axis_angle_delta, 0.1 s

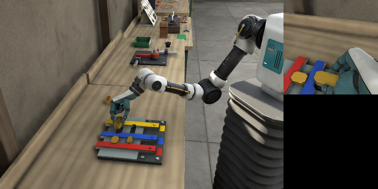R 599 -256 69, 31 49 -81, 85 -53 0, 12, tips 15 27 124, 15 65 126, 7 45 63, -10 43 56, -22 42 51. Base. Camera 836 632 723, -31 -81 -50, -93 37 -1

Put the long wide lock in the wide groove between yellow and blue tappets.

position: 0.2 0.7 -0.4; rotation: 0.21 -0.14 0.97 1.9; gripper: 0.0; thumb: 0.2 1.8 -0.5; index: 0.3 -1.8 -0.6; middle: 0.0 0.0 0.1; ring: 0.0 -0.1 0.0; little: 0.1 0.0 0.0
base: 0.0 0.0 0.0
